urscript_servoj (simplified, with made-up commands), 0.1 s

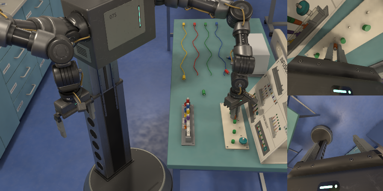R joints -19 123 17 139 -62 16 153, 334 -425 342, 0 0 -100, 0 -100 0, 110. L joints 79 30 -118 82 -55 -5 -50, 525 277 25, 0 0 -100, -23 -97 0, 13. Torso joints 890. Camera 1141 -854 1138, -58 53 -62, 71 70 -6
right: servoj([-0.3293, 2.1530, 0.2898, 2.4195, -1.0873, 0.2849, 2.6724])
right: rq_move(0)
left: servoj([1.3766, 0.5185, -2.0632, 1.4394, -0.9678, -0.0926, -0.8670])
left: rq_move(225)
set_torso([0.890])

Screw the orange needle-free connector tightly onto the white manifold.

right: servoj([-0.3272, 2.1517, 0.2889, 2.4211, -1.0882, 0.2845, 2.6726])
left: servoj([1.4138, 0.5369, -2.0472, 1.4946, -1.0068, -0.0930, -0.8250])
left: rq_move(255)
